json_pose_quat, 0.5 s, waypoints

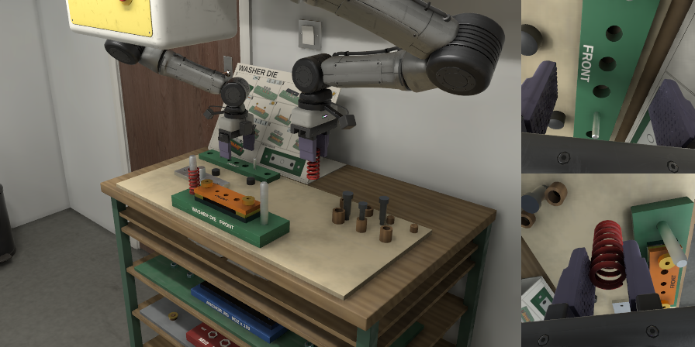R 259 -195 211, 0 0 -100, -100 1 0, 28. L 419 211 70, 0 0 -100, 100 0 0, 82. Base. Camera -620 -875 635, 66 64 -39, 69 -73 -1
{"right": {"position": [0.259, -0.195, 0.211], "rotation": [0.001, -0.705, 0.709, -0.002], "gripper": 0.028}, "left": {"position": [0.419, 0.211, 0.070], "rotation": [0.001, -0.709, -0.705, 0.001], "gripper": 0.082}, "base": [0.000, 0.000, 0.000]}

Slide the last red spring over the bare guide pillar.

{"right": {"position": [0.174, -0.126, 0.218], "rotation": [0.000, -0.705, 0.709, 0.000], "gripper": 0.019}, "left": {"position": [0.418, 0.212, 0.070]}}
